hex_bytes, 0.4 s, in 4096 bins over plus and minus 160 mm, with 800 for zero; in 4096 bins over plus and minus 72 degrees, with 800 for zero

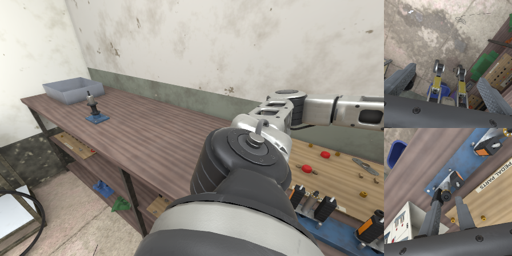R 441 306 165, 1 100 0, -37 0 93, 27. L -426 99 -84, 0 100 0, 27 0 96, 110. Base. Head -74 32. Camera 457, 0 52 85, 100 0 0

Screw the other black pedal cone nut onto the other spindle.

7238808067FD8014FEC14800800800800800800000800800800800800
